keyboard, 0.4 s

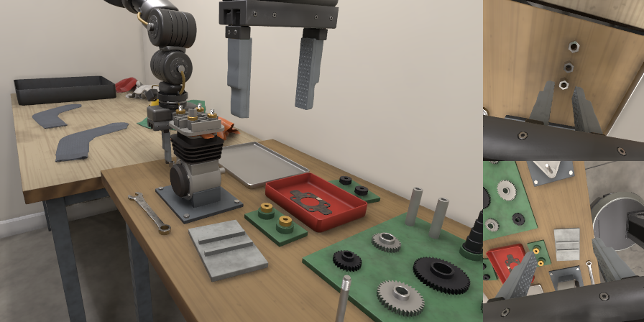R 37 73 357, 0 100 0, -84 0 -54, 76. L -152 298 773, 0 100 0, 84 0 55, 26. Base. Camera 339, 1 37 93, 100 -3 0

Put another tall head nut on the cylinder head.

L> d1 f16
